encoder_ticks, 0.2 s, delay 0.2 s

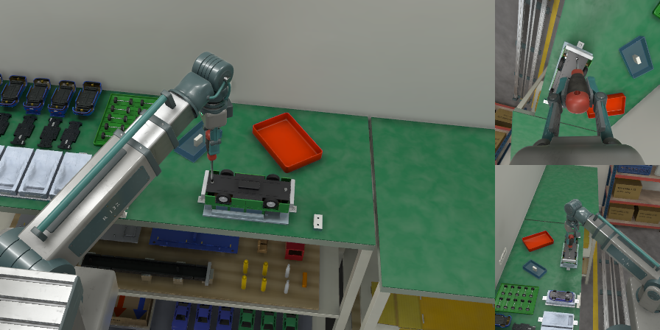R joints 34 107 50 50 0 -108 30, 493 -296 229, 0 0 -100, 90 44 0, 28. Torso joints 599. Base. Camera -562 -425 1337, 67 2 -74, 9 -99 5
2430,3270,50,50,2046,824,2393,28,599,0,0,2048

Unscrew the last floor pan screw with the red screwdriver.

2434,3270,48,49,2047,827,1669,23,599,0,0,2048
